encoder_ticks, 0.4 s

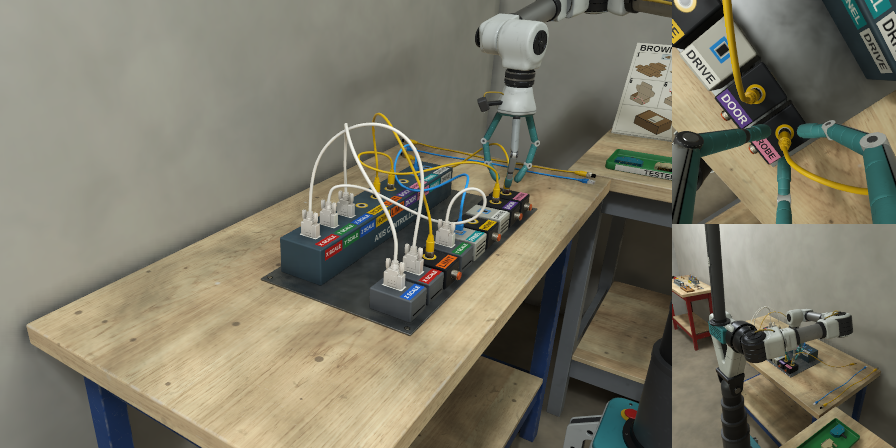R joints 100 25 -107 104 -86 76 -38, 435 1 80, 0 0 -100, 41 -91 0, 35, tips 0 -23 200, 20 12 200, -22 13 201. Torso joints 374. Base. Camera 40 1240 532, 51 -75 -41, -82 -57 0
3188,2337,834,3231,1074,2912,1620,35,0,-23,200,20,12,200,-22,13,201,374,0,0,2048

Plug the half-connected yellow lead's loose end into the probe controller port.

3198,2341,842,3237,1084,2921,1620,32,0,-22,200,19,11,200,-20,12,200,374,0,0,2048
